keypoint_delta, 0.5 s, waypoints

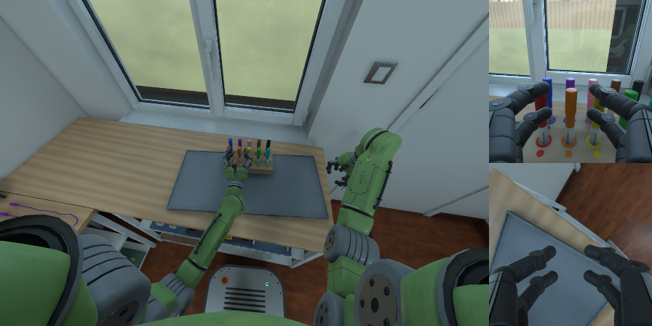R 393 598 389, 1 98 21, 44 19 -88, 34, tips 19 -25 147, 18 25 147, -18 25 147, -18 -25 147. L -28 579 492, 6 0 100, 100 0 -6, 48, tips 19 31 147, 18 -34 147, -18 -32 147, -18 31 147. Base. Camera 736, 0 80 60, 100 0 0

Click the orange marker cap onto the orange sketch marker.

R500500500502502496498500504t500500500i500500500m500500500r500500500 L496461429495500501504500500t500500500i500503500m500502500r500501500 B500500500
